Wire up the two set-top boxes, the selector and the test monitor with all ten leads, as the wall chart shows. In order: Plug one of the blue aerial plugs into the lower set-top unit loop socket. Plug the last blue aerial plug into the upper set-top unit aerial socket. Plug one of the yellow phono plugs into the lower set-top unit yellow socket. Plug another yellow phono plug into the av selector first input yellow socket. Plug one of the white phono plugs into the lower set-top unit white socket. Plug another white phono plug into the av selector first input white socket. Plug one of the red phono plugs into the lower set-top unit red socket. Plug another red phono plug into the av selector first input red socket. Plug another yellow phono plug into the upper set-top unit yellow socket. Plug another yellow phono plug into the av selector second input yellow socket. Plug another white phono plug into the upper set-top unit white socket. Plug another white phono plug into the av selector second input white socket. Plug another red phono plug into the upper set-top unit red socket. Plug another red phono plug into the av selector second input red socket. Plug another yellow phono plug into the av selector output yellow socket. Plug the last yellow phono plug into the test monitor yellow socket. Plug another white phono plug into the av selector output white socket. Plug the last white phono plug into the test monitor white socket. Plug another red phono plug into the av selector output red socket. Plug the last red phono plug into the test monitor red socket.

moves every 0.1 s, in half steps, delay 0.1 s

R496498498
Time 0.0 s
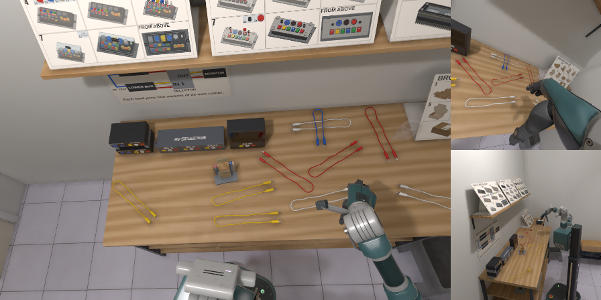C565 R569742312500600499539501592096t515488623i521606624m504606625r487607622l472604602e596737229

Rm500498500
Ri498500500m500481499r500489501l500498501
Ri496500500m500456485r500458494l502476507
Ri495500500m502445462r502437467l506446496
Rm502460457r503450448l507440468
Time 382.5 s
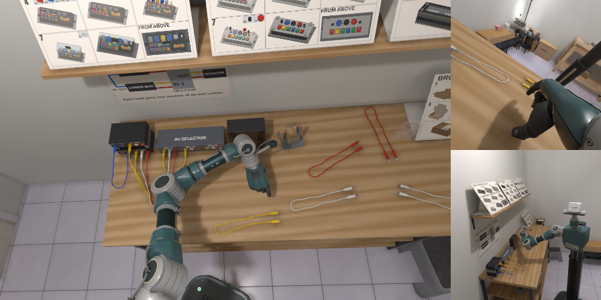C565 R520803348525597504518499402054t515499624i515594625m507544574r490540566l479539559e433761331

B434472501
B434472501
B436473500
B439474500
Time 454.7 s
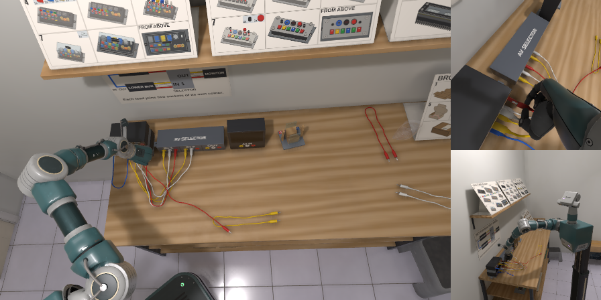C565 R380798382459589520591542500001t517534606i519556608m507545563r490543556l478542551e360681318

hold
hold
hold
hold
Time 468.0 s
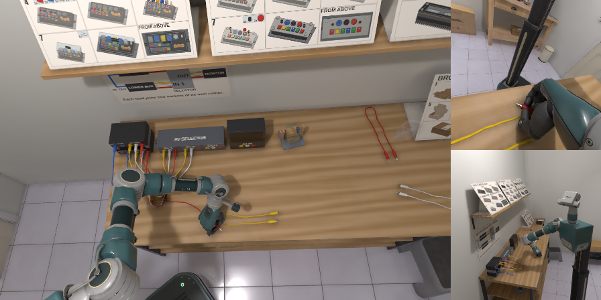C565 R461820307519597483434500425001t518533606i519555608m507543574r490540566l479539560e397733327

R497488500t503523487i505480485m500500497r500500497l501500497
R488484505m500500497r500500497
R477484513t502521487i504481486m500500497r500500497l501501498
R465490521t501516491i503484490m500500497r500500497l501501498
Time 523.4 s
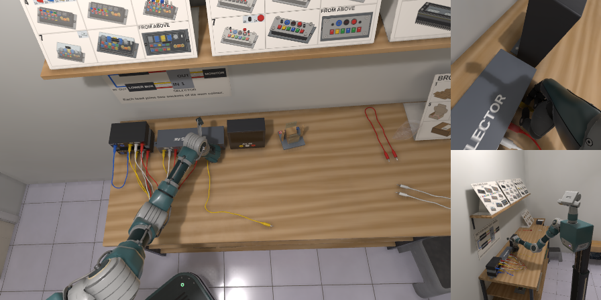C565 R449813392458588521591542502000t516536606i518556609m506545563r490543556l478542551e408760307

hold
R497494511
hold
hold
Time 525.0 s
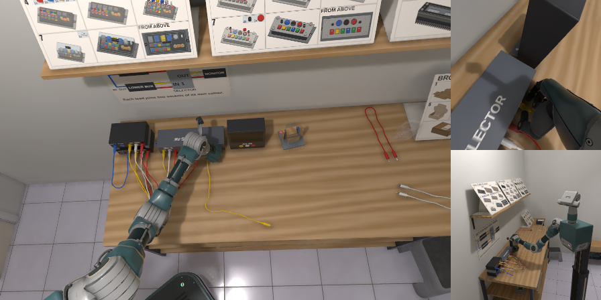C565 R450811391458588521591542502011t517529606i517567608m506544571r490541563l478539557e407761305

R511460450503502500500i500499500m500500502r500500502
R508460434503504500500i500499500m500500501r500499502
R505466437503504500500l500500501
R504476453504502502500
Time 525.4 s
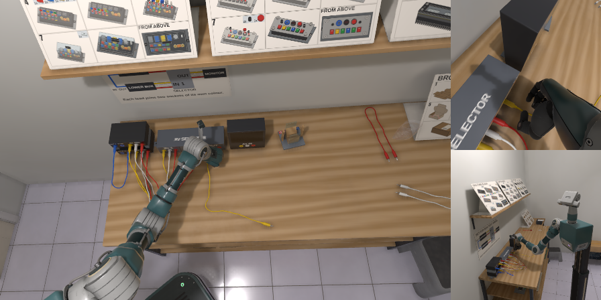C565 R453803380459588524591542501011t517529606i517566608m506544574r490541565l479539559e403766298

R503488473
hold
hold
hold
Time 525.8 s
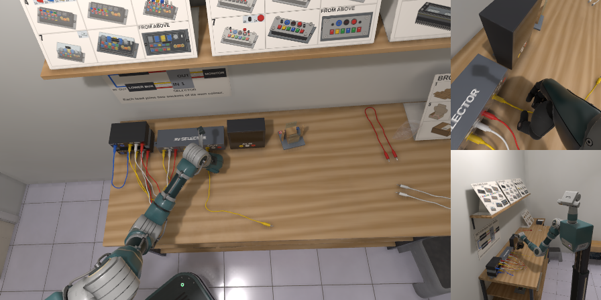C565 R453801376459587525590543501011t517529606i517566608m506544574r490541566l478539559e403767296

hold
hold
R500496497
hold
R499496499
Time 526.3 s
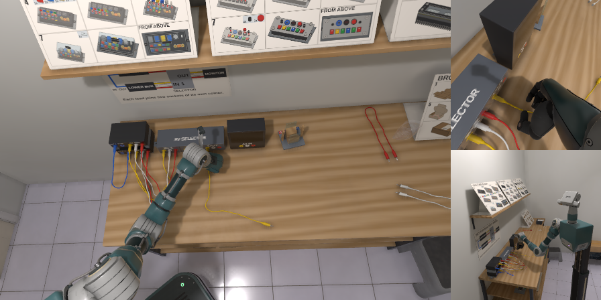C565 R453801376458587525590543501011t517529606i517566608m506544574r490541566l478539559e403767296

hold
R500498497
hold
R506500489500508497500t500499500
R516500475500520494500
R529502458499534493500e494510481
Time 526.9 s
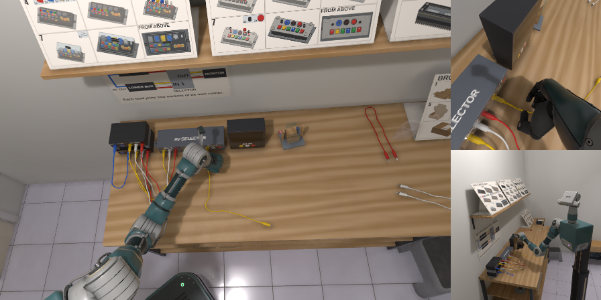C565 R454801375461588527591541498011t517529606i517566608m506544574r490541566l478539559e402767295

R541504441498548489500
R551506431495558486500
R551506428495560486500
R552506429494560487500
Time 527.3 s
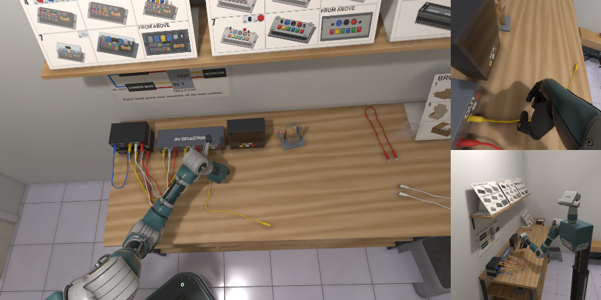C565 R464802363480591536587534465011t517528606i517566608m506544574r490541566l478539559e399769291

R552506429492560488500
R553506431489562488500
R553506431488562489500
R553504431488560489500
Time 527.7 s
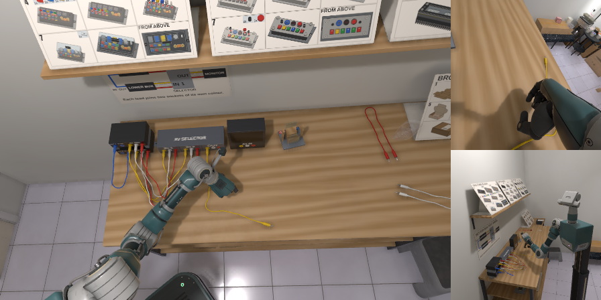C565 R476804348504594535565524428011t517528606i517566608m506544574r490541566l478539559e399768292

R553504428486560491500
R555504429486560494500
R553506431486560496500
R555504432485560498500
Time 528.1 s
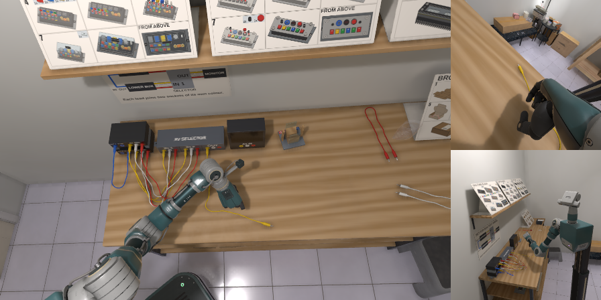C565 R488805333521596521529514405011t517528606i517566608m506544574r490541566l478539559e405766297

R557504432485560498500e551464557
R553504436486556499500e550456562
R543504446487550501500e552456555
R534500456490538501500e552466537
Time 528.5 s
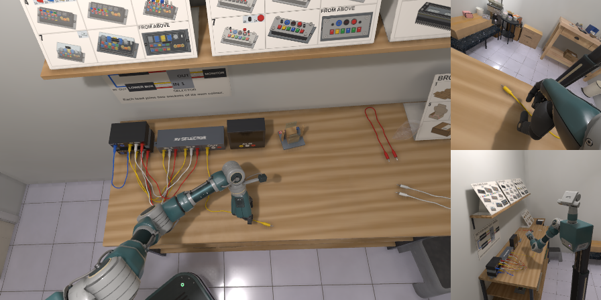C565 R499807318526597501487504401011t517528606i517566608m506544574r490541566l478539559e416759308

R524500467493526501500e544478519
R514500480496516501500
R505500488
hold
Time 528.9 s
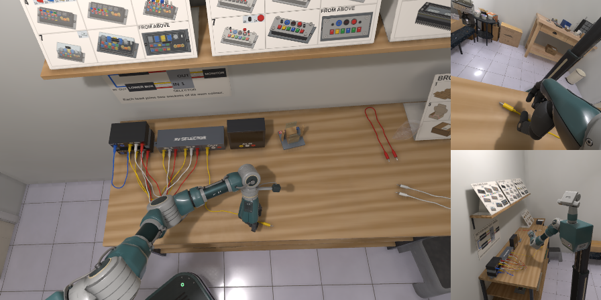C565 R504807312525597492470500405011t517528606i517566608m506544574r490541566l478539559e422756311

hold
R499498499
R504504499
R512516495500502500500
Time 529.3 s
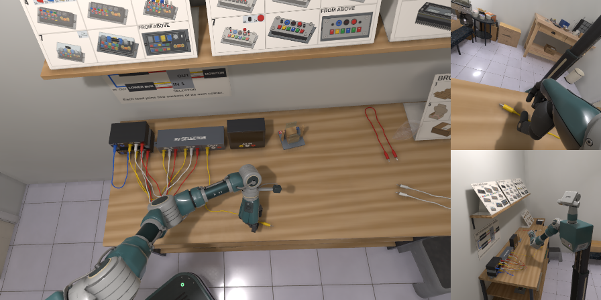C565 R504807312525597492470500405011t517528606i517566608m506544574r490541566l478539559e422756311

R517528492
R523534493501502499500
R523534493
R515532492
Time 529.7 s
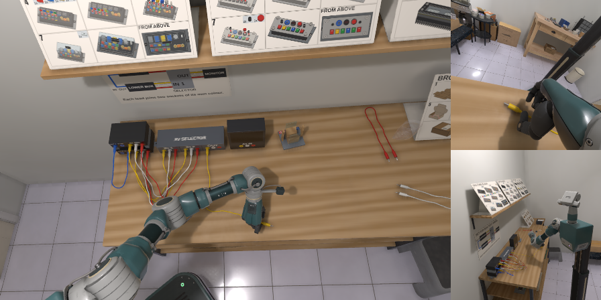C565 R508813312525596492468500405011t517528606i517566608m506544574r490541566l478539559e428756309

R510524493
R504516496
R502508496
hold
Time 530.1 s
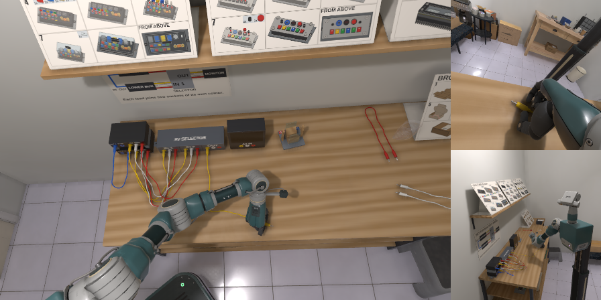C565 R510818311525596492468500405011t517528606i517566608m506544574r490541566l478539559e430757308

hold
hold
R499500499
R497504500
R497506497499502501500
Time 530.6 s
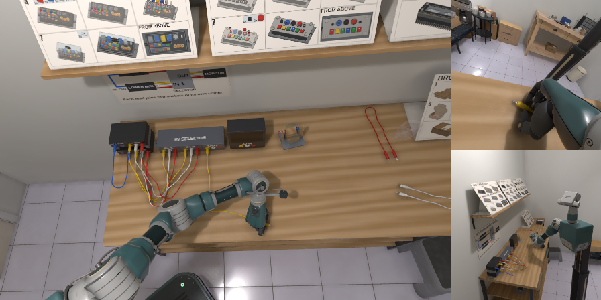C565 R510819311525596492468500405011t517528606i517566608m506544574r490541566l478539559e430757308

R497508497
R499508499501500501500
R499510499
R497498497500500500500
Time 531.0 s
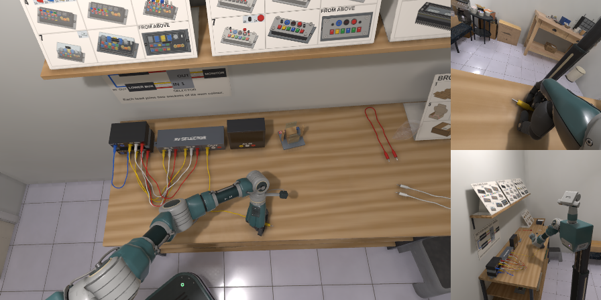C565 R510820311524597492468500405011t517529605i517565608m506544574r490541566l478539559e431757308

hold
R500498497
hold
hold
Rt501500501
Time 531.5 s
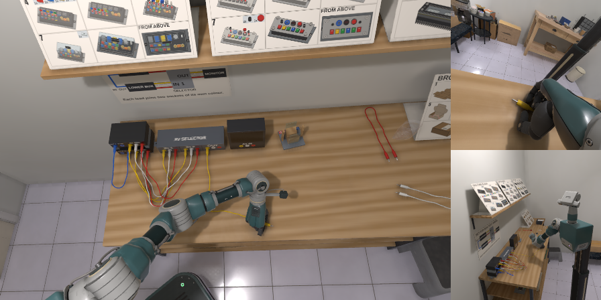C565 R510820311524597491468500405011t517528606i517566608m506544574r490541566l478539559e431757308

Rt501503500i501497500
Rt501505500i501495500
R499502499t500504500
Ri500495500
R499500496t499502500i500495500
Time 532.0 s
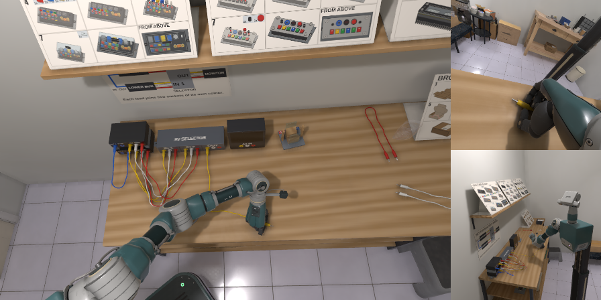C565 R510820311524597491468500405004t518533606i518560608m506544574r490541566l478539559e431757308

R499500496i500495500
Rt500503500i501495500
Rt500503498i501496497
Rt501511493i502489492m500500497r500500498l501500498
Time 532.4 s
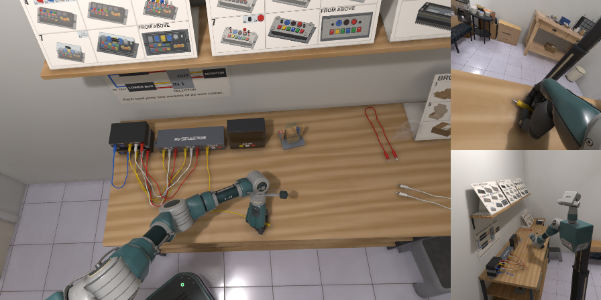C565 R510820311524597491468500405001t518534606i519557608m506544574r490541566l478539559e431757307

R499498499t503518489i504483487r500500497
R500486497t502516491i503485490m500500497l501500497
R499472499503498500500t502515493i503486492m500500497r500500497
R494454508504488499500t501510496i502490495m500500497r500500497l501500498
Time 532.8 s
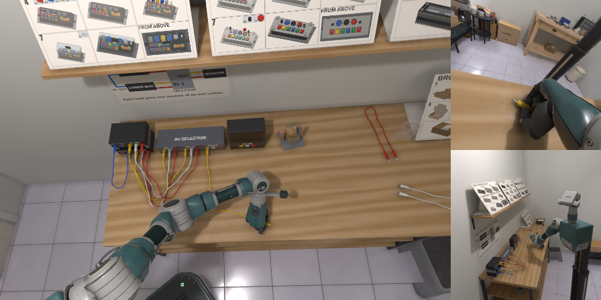C565 R510818311524597492468500405000t518536605i519556607m506544570r490540562l479539556e430757308

R490442522507476499500t501505498i501494497m500500497l500500498
R482450540510460499500t500504498i500494497m500500497r500500497l500500498
R477464553513446499500t500505498i500494497m500500497l500500498
R474474558514438501500t501507497i501493497m500500497r500501497l500501498
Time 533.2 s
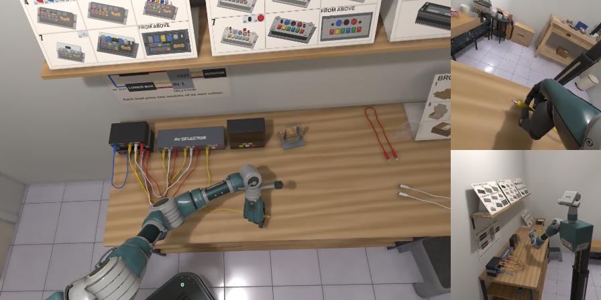C565 R507808320525597505495507400000t518535606i519556608m506544566r490540559l479539554e419758309

R477478558515438502500m500500497l500501498
R478482557517438504500m500501498r500501498
R478486557515438505500r500501499l500501499
R477492558514438506500i502493496
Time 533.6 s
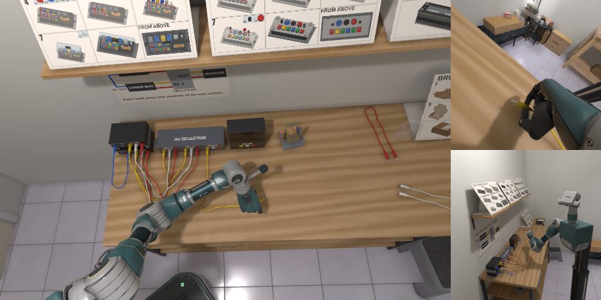C565 R502804333516596525539517410001t518535606i519556608m506545563r490541557l478541552e409761306

R478496560512438508500r499501499l500501499
R480500558512438511500t501508496i501492495r499501499
R480504558512438511500t501509496i501491495
R478508557511438512500t501510495i501490494
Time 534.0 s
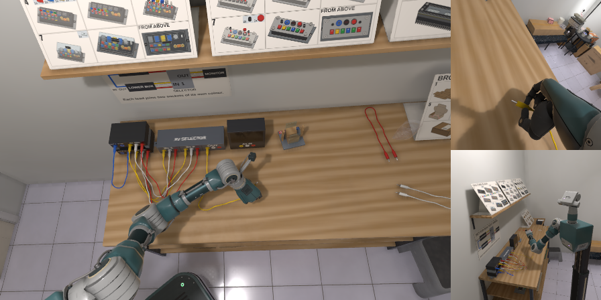C565 R497804347495594535573527438000t518535606i519556608m506545563r490542556l478542551e408762304

R478510557509438513500t501511494i502489493r500501500
R480512558506438513500t502511494
R480514558506440513500t502513494i502488493
R482514551504448513500
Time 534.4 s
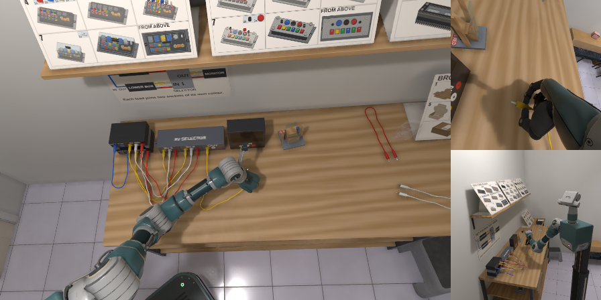C565 R492807360471591531590537477000t517535606i522555607m506545563r490543556l478542551e413762304

R485512540502456511500
R490508528502468509500
R493502517503480506500
R495500507501490501500t503510495i501490494
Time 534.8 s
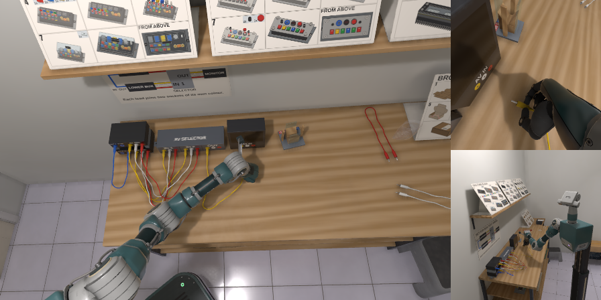C565 R489809367459588523590543500000t517535606i520556608m506545563r490543556l478542551e419760306

Rt502507497i500493497m500500499
Rt502505498i499494497
hold
R500498497t501506497
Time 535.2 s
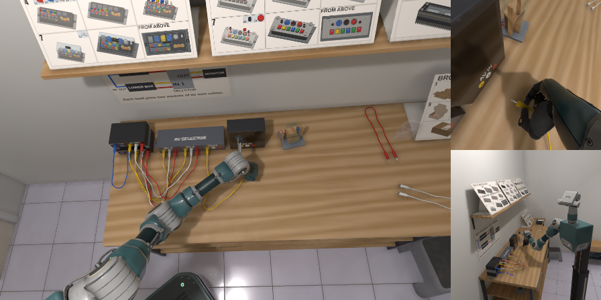C565 R489809368459588522591542501001t519535607i519556608m506545562r490543556l478542551e419760306

hold
R498500504
R499504520
R498510537500498500500
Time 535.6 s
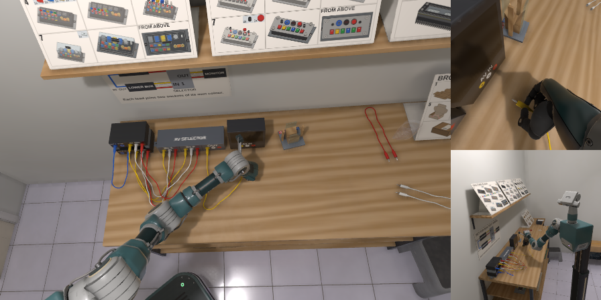C565 R489810370459588522591542501001t519535606i519556608m506545562r490543556l478542551e420760307

R497514548497498500500
R497514551m500500501
R499510547t501507496
R498506537t501508496i502492496
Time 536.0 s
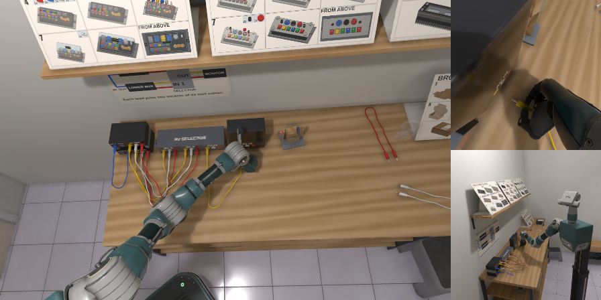C565 R489813381458588521590543501001t519535606i519556608m506545563r490543556l478542551e425754312

R499500525t501509495i502491495
R499498514t501510495
hold
hold
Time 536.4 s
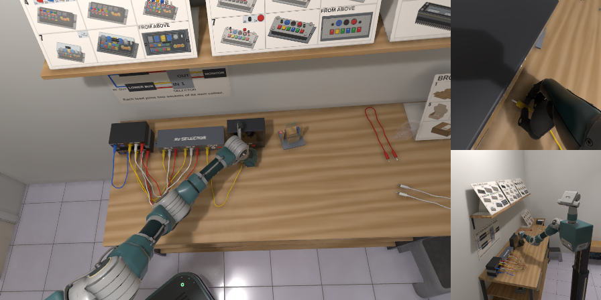C565 R489813385458588521590543501000t519535606i519556608m506545563r490543556l478542551e428752314

hold
R497500500499500499500
R497500505496500498500
R497500508
R500498508
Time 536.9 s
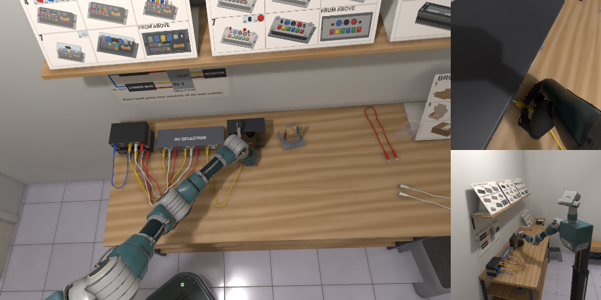C565 R488814387459589519591542501000t519535606i519556608m506545563r490543556l478542551e429751315

R498498507
R500496506
R498498504
R500496506
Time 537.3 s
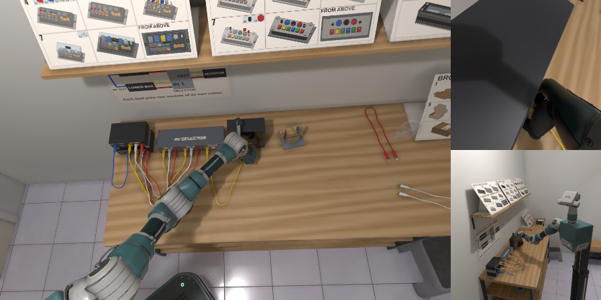C565 R488814389459589519591542501000t518535606i519556608m506545563r490543556l478542551e430749316

hold
Ri501490494
Rt502511494i501489493
hold
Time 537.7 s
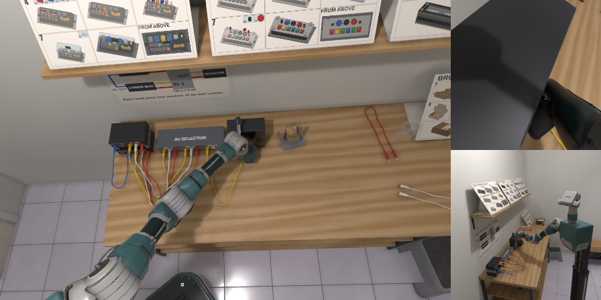C565 R488814389459589519591542501000t518535606i520556608m506545563r490543556l478542551e431748316

Rt502513493i501487491
R495494507t502520488i497480484l500500501
R494494511t503521487i498479482
R495496512t506521487i503479484
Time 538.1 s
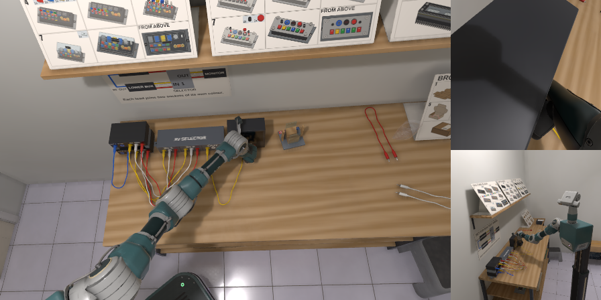C565 R488814391459589519591542500000t516536606i519555608m506545563r490543556l478542551e432747317

R498498513i504480485l501500500
R498498513
R499498514
R498498513
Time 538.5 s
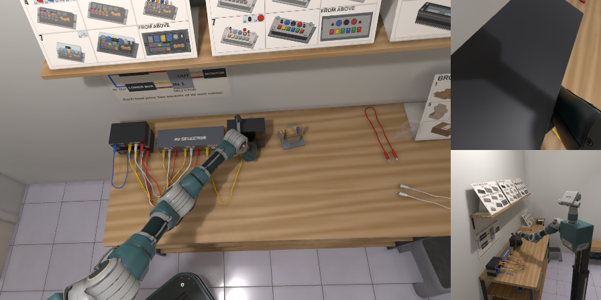C565 R488814392459589519591542501000t516536606i519555608m506545563r490543556l478542551e434745317

hold
hold
hold
R497498497t503512494i502489493
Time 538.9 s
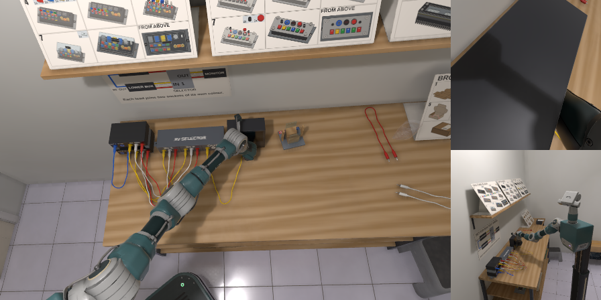C565 R488814393459589519591542501000t516536606i519555608m506545563r490543556l478542551e434745318

R499498490t499500500i500499500
R498498491t500499500i499501500
Rt499498500i497501500
Rt500498499i499501499
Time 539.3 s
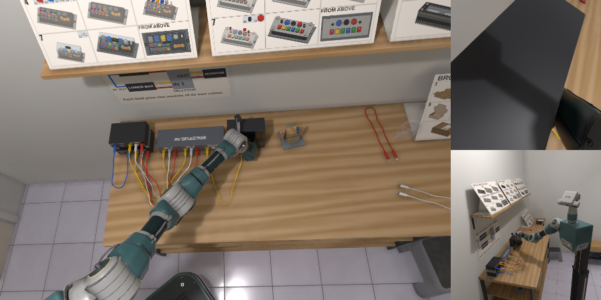C565 R488814393459589520591542501002t516534606i519557609m506545563r490543556l478542551e433746317

R497498494500498500500t500497500i500502499
Rt500493500i499509499m500499504r500498503l500498502
R499496493t501494501i499509499m500500506r500499503l501498503
R502490493t501498501i499505500m500500506r500498506l501498506
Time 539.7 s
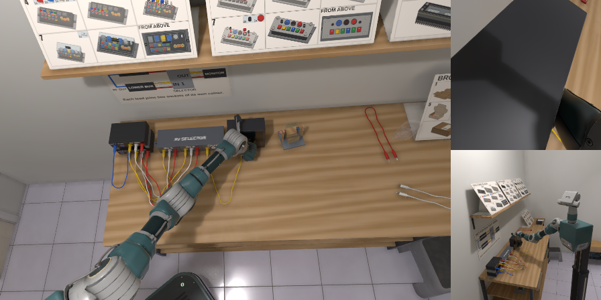C565 R488814392458589519591542501012t516528606i518565607m506544567r490542558l478540553e432747317

R506482492m500500506
R511472482m500499505r500500504
R513464470503502500500i500499500m500499504r500500502l500500502
R510458451506502500500m500500502r500500502l500500502
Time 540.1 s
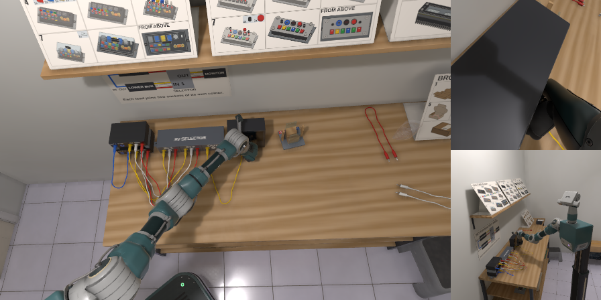C565 R490809389459589520591542501011t517528607i517566608m506543573r490541564l479539558e430749316

R508458437507502502500m500500501
R506466438507502502500r500500502
R505476452506502500500r500499501
R503488473
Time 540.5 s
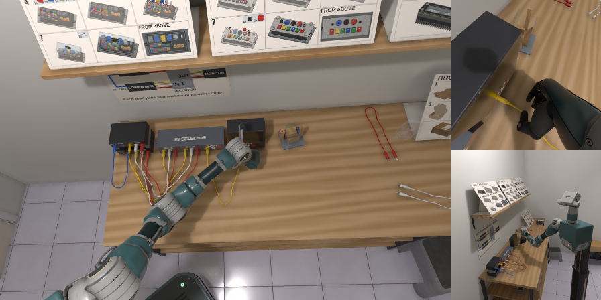C565 R491802377459588525591542502011t517528607i517565608m506543574r490541566l479539559e423755311

hold
hold
hold
hold
